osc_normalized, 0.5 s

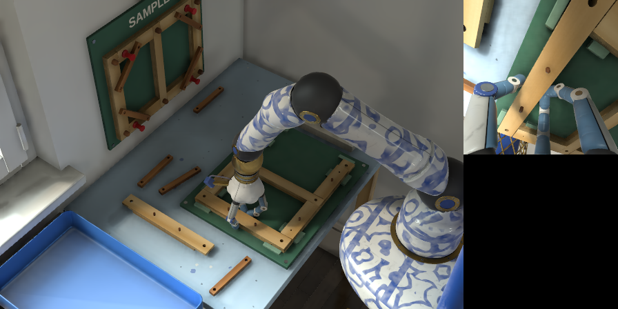R 487 98 14, 0 4 -100, 1 -100 -4, 27, tips 0 -36 147, 6 12 141, -7 12 141. Base. Camera -116 966 1352, 41 -55 -72, -80 -59 0

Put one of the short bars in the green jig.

[0.000, 0.000, 0.000, 0.000, 0.000, 0.000, 0.05, 0.000, -0.095, 0.001, 0.178, 0.067, 0.031, -0.168, 0.067, 0.034, 0.000, 0.000, 0.000]
